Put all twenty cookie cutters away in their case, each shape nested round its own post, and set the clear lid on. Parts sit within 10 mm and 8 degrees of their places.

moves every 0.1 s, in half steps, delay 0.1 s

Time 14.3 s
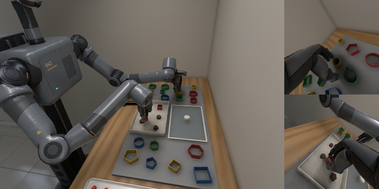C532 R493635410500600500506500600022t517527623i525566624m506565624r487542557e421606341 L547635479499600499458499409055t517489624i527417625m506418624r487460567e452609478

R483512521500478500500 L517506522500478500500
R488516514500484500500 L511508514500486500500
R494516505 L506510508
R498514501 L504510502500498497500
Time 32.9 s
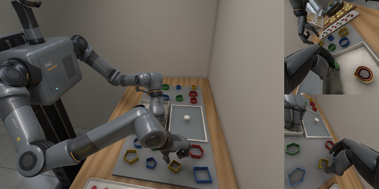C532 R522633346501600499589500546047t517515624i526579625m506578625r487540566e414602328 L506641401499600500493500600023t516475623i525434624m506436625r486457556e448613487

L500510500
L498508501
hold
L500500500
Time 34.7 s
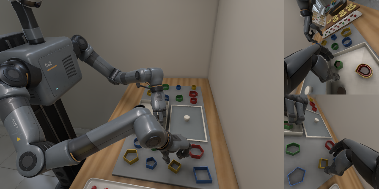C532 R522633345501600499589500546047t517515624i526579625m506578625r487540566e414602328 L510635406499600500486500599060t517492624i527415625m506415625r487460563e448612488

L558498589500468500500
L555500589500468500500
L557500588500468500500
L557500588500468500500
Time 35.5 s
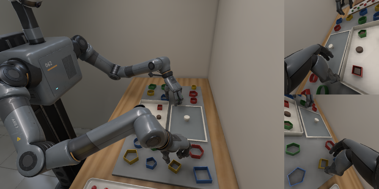C532 R522633346501600499589500546047t517515624i526579625m506578625r487540566e414602328 L535635445499600500441500581064t517494624i527413625m506413625r487460566e446610502

L551502584502470499500
L546504571502474499500
L534506552502480499500
L522510534502488499500
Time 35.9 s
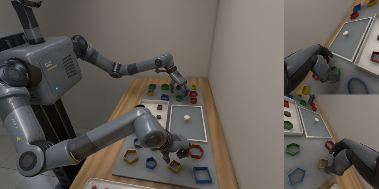C532 R522633346501600499589500546047t517515624i526579625m506578625r487540566e414601328 L546636462498600500425499566064t517494624i527413625m506413625r487460566e448608504

L512512519502494499500
L503510508500496500500
L500506500
L500504500
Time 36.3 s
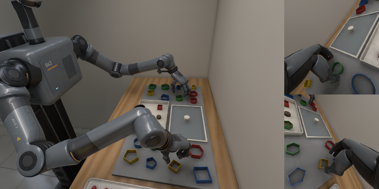C532 R522633346501600499589500546047t517515624i526579625m506578625r487540566e414601328 L549638465498600500422499562064t517494624i527413625m506413625r487460566e448607505

hold
hold
hold
L499504498499502498500t500495500i500505500m500505500
L497510500499504498500
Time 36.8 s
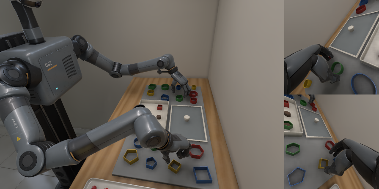C532 R522633346501600499589500546047t517515624i526579625m506578625r487540566e414601328 L549639465499600500422499563064t517494624i527413625m506413625r487460566e448607505

L498518501t500495500i500505500m500505500
L500522500t500496500i500505500m500505500
L499522498t500496500i500505500m500505500
L499520498t500496500i500505500m500505500
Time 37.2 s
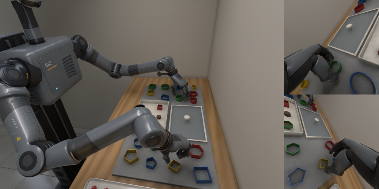C532 R522633346501600499589500546047t517515624i526579625m506578625r487540566e414601328 L548643465499600499423500564050t517487624i527420625m506420625r487460566e447608505

L500514500t500496500i500505500m500505500
L500508500t500496500i500505500m500505500
Lt500496500i500505500m500505500
Lt500499500i500501500m500501500
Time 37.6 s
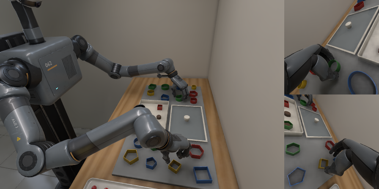C532 R522633346501600499589500546047t517515624i526579625m506578625r487540566e414601328 L548645465499600499423500564041t517484624i526426625m506426625r487460566e447609504

Lt500494499i500502499m500502499r500500499
Lt501489498i500504499m500504498r500500497
Rt500497500i500502500m500503500 L500500500t501488498i500505499m500505498
Rt500496500i500504500m500504500 L500490500t501488498i499506499m500506498r500500497
R500502500500498500500 L500478500m500506499r500500497
R500502500500494500500 L500464500r500500497
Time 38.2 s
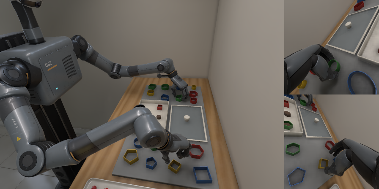C532 R522633346501600499589500546051t517513624i527580625m506581625r487540566e414601328 L548645465499600499423500564040t517482623i526426624m506426624r487460563e447609504

R500504500500492500500 L499458498500502500500r500500497
R500504500500490500500 L491462492502506499500
R498504501500490500500 L478474482502512499500r500499497
R498504501501492502500 L458486467500522500500
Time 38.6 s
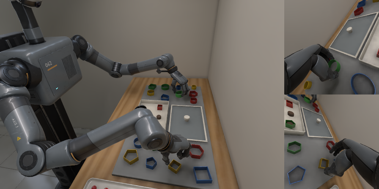C532 R522634346501600499586500551054t517511624i527582625m506582625r487540566e415601328 L548637464500600500424500565040t517482623i526426624m506426625r487460560e448607505

R500504500501492502500 L443494453498530501500
R500504500500490500500 L438498447501532502500r500499499
R498506501500490500500 L437500446501532502500
R500506500500492500500 L435502444498534501500
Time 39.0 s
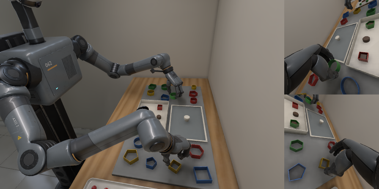C532 R522635346500600499582500557054t517511624i527582625m506582625r487540566e416600328 L536635455500600500439500579040t517482623i526426624m506426625r487459557e444609507

R500504500500492500500 L437502446498534501500
R500504500500490500500 L438502447501534502500
R498504501500490500500 L438500447501534502500
R500504500500492500500 L437500446498534501500
